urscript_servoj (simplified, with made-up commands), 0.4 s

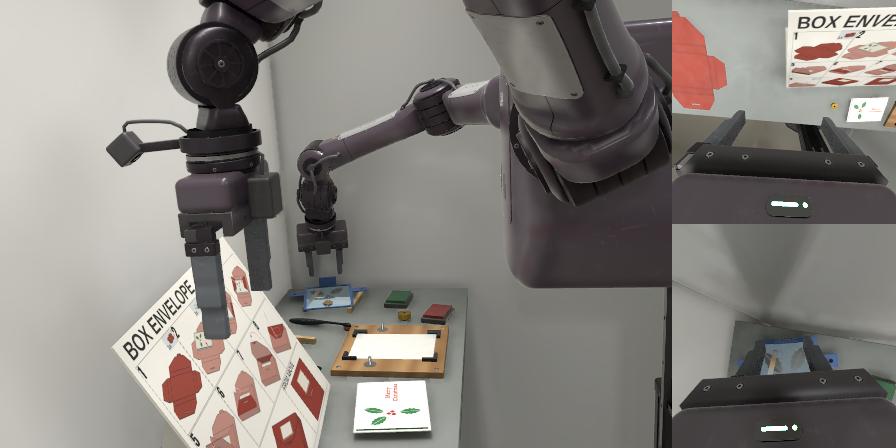R joints 85 62 -109 57 -63 -12 164, 521 -624 58, 8 -38 -92, -97 -23 1, 54. L joints 154 55 -134 124 -84 34 147, 384 267 311, -1 0 -100, 0 -100 0, 110. Torso joints 790. Base. Camera 167 813 511, 21 -95 -23, -98 -20 -8
right: servoj([1.4907, 1.0773, -1.9025, 0.9930, -1.1014, -0.2020, 2.8610])
right: rq_move(130)
left: servoj([2.6930, 0.9671, -2.3399, 2.1625, -1.4595, 0.5894, 2.5659])
left: rq_move(0)
set_torso([0.790])
set_base([0.000, 0.000, 0.0000])

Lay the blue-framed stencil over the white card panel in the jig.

right: servoj([1.4716, 1.0802, -1.8985, 0.9936, -1.0814, -0.2024, 2.8716])
set_base([0.000, 0.000, 0.0001])
